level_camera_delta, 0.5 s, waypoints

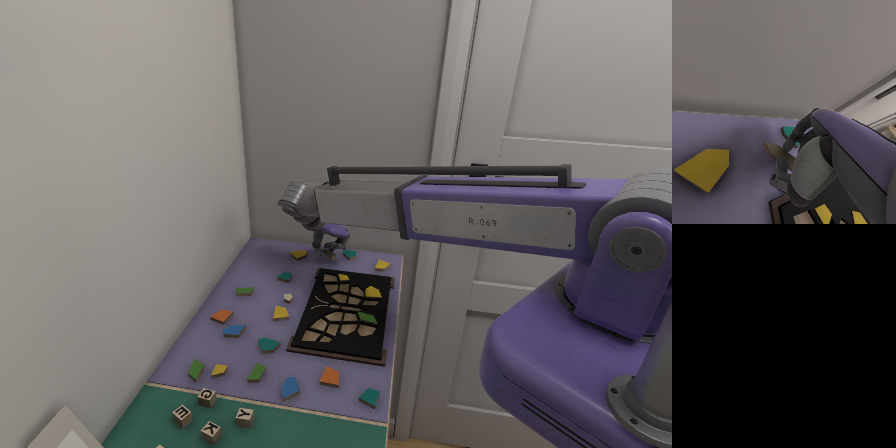R -3 627 998, 0 100 0, 79 0 61, 0, tips 18 34 105, 19 59 104, 7 33 78, -8 29 70, -16 30 61. Base. Camera 650, 1 47 88, 100 -2 0

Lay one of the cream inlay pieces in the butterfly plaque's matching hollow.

R509490462502421500501t500505496i501493495m500499494r500499494l500500496
